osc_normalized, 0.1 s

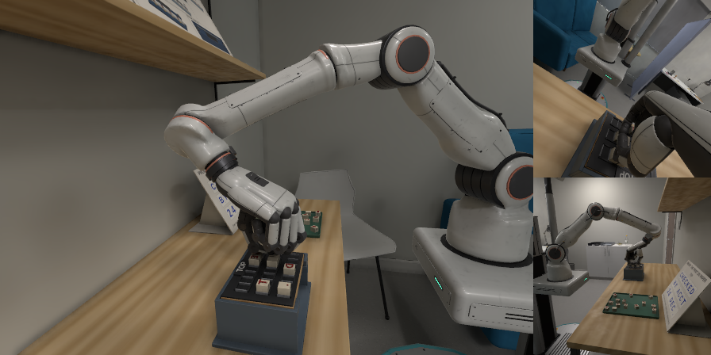R 524 218 101, -5 0 -100, -100 8 5, 0, tips 24 57 153, 27 73 154, 9 62 95, -14 58 84, -30 57 76. Base. Camera 418 679 379, 24 -94 -24, -97 -24 -3

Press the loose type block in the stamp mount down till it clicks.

[0.001, 0.001, 0.030, 0.000, 0.000, 0.000, 1.00, 0.000, 0.000, 0.000, 0.000, 0.000, 0.000, 0.001, 0.000, -0.009, 0.000, 0.002, -0.008, -0.002, 0.001, -0.007, 0.000, 0.000, 0.000]
